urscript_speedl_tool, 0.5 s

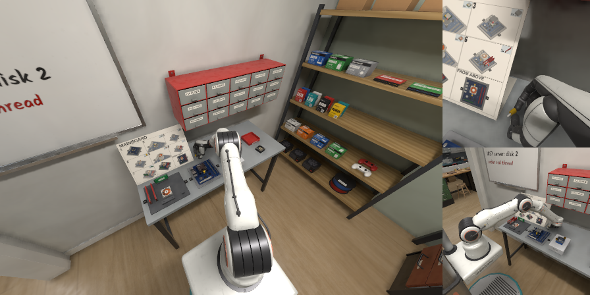R -202 888 816, -38 91 -20, -54 -4 84, 2, tips 24 48 155, 26 81 157, 9 63 97, -14 58 86, -30 57 77. Base. Camera 881, 0 70 72, 100 0 0

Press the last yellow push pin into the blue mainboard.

speedl(in_tool([-0.004, -0.010, -0.003, -0.22, -0.01, 0.47]), a=5)
rq_move(255)
set_thumb([0.000, 0.000, 0.000])
set_index([0.000, 0.000, 0.000])
set_middle([0.000, 0.000, -0.004])
set_ring([-0.001, 0.002, -0.004])
set_little([-0.001, 0.000, -0.002])
set_base([0.000, 0.000, 0.000])
